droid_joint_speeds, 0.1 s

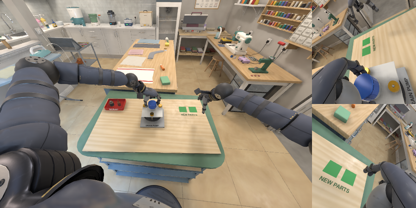R joints 82 25 -91 79 -123 58 -131, 666 -68 163, 0 -1 -100, 97 26 -1, 96, tips 15 -12 123, 24 105 124, 6 106 125, -10 40 66, -22 39 60. L joints 106 55 -127 100 103 -30 -11, 553 232 159, 0 1 -100, -68 73 1, 59, tips 16 -10 125, 24 -84 125, 6 -84 126, -10 -40 66, -22 -39 59. Torso joints 794. Base. Head 22 46. Camera 125 31 647, 65 26 -72, 38 -93 0

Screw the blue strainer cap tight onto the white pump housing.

[0.00, -0.01, 0.00, -0.01, 0.00, 0.00, 0.00, 0.00, 0.000, 0.000, 0.000, 0.000, 0.000, 0.000, 0.000, 0.000, 0.000, 0.000, 0.000, 0.000, 0.000, 0.000, 0.000, 0.03, 0.02, -0.03, 0.31, -1.68, -0.11, 2.34, 0.38, 0.000, 0.000, 0.000, 0.000, 0.000, 0.000, 0.000, 0.000, 0.000, 0.000, 0.000, 0.000, 0.000, 0.000, 0.000, 0.000, 0.000, 0.000, 0.00, 0.00, 0.00]
